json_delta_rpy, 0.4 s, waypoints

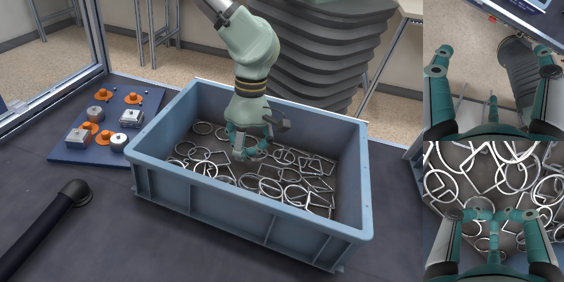R 290 -489 29, 16 -3 -99, -45 -89 -4, 1, tips 0 -10 133, 6 5 132, -6 5 132. L 481 108 378, 0 0 -100, 0 -100 0, 142, tips 0 82 147, 71 -41 147, -71 -41 147. Base. Camera 596 -815 443, -60 46 -65, 55 83 7

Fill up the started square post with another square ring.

{"right": {"position": {"x": -23.9, "y": -17.4, "z": -6.8}, "rotation": {"roll": 0.9, "pitch": 4.1, "yaw": 0.0}, "thumb": {"thumb_x": 0.0, "thumb_y": 3.0, "thumb_z": -2.0}, "index": {"index_x": -3.0, "index_y": -3.0, "index_z": -2.0}, "middle": {"middle_x": 3.0, "middle_y": -2.0, "middle_z": -2.0}}, "left": {"position": {"x": 0.0, "y": -0.1, "z": -0.1}}}
